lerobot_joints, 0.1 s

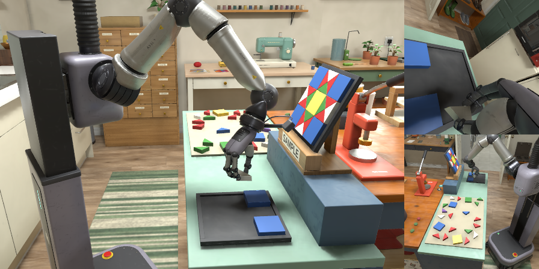R joints 151 26 -46 103 -23 -62 144, 243 -501 881, 10 0 -100, -100 1 -10, 18, tips 13 23 105, 20 53 105, 5 54 105, -8 36 47. Torso joints 701. Base. Camera -267 -1042 1269, 55 76 -36, 81 -59 0
{"j1.pos": 151.5, "j2.pos": 25.9, "j3.pos": -45.7, "j4.pos": 102.7, "j5.pos": -23.2, "j6.pos": -61.9, "j7.pos": 144.4, "grip.pos": 22, "thumb_x.pos": 13.4, "thumb_y.pos": 23.2, "thumb_z.pos": 104.5, "index_x.pos": 20.1, "index_y.pos": 53.2, "index_z.pos": 105.0, "middle_x.pos": 5.4, "middle_y.pos": 54.2, "middle_z.pos": 104.8, "ring_x.pos": -8.4, "ring_y.pos": 36.1, "ring_z.pos": 46.7, "t1.pos": 701.3, "forward.pos": 0.0, "left.pos": 0.0, "turn_left.pos": 0.0}

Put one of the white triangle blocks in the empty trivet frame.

{"j1.pos": 147.3, "j2.pos": 35.8, "j3.pos": -49.4, "j4.pos": 84.9, "j5.pos": -14.0, "j6.pos": -71.7, "j7.pos": 148.7, "grip.pos": 4, "thumb_x.pos": 13.9, "thumb_y.pos": 34.1, "thumb_z.pos": 101.6, "index_x.pos": 19.3, "index_y.pos": 48.4, "index_z.pos": 104.0, "middle_x.pos": 5.3, "middle_y.pos": 49.6, "middle_z.pos": 103.0, "ring_x.pos": -8.4, "ring_y.pos": 36.1, "ring_z.pos": 46.6, "t1.pos": 701.0, "forward.pos": 0.1, "left.pos": 0.1, "turn_left.pos": 0.0}
